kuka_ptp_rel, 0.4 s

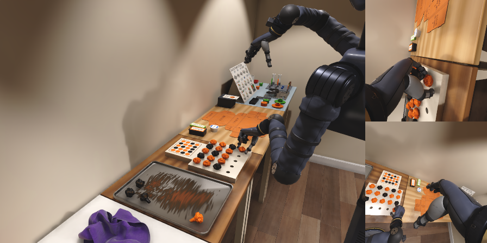R joints 120 15 -84 108 85 -96 93, 440 34 476, 0 0 -100, 100 0 0, 96, tips 15 -12 123, 21 106 124, 4 106 125, -13 107 122, -28 104 102. L joints 10 5 -50 103 -31 -86 20, 454 52 45, 15 48 -87, -96 30 0, 30, tips 15 -16 124, 16 -78 126, 7 -44 68, -10 -42 59, -22 -41 54. Torso joints 839. Base. Camera -187 1017 673, 69 -60 -40, -66 -75 1

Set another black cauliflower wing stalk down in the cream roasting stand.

R: PTP_REL {A1 0.00, A2 -0.05, A3 -0.01, A4 -0.04, A5 0.00, A6 -0.01, A7 0.01}
L: PTP_REL {A1 0.49, A2 0.72, A3 1.40, A4 4.37, A5 1.27, A6 -3.13, A7 -2.95}
L: GRIP(30.9)
L: SET_index({index_x -1.1, index_y 0.3, index_z 0.0})
L: SET_middle({middle_x 0.0, middle_y 0.4, middle_z 3.4})
L: SET_ring({ring_x 0.1, ring_y -0.5, ring_z 2.5})
L: SET_little({little_x -0.2, little_y 0.4, little_z 3.1})
